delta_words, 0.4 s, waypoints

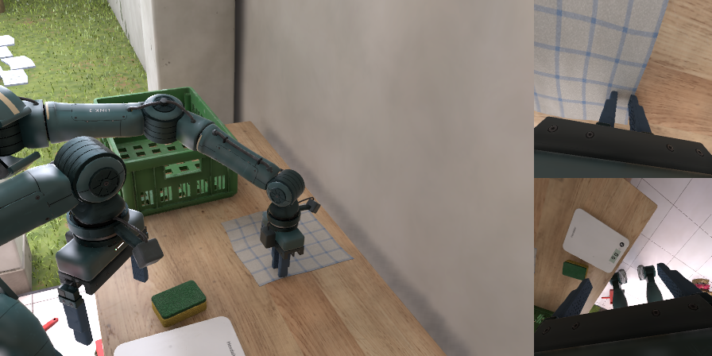R -184 500 459, 0 100 0, -39 0 -92, 110. L 62 743 797, 0 100 -2, 42 -2 -91, 20. Camera 761, 2 54 84, 100 -5 0

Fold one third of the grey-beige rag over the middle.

L down 7 tipaway 0
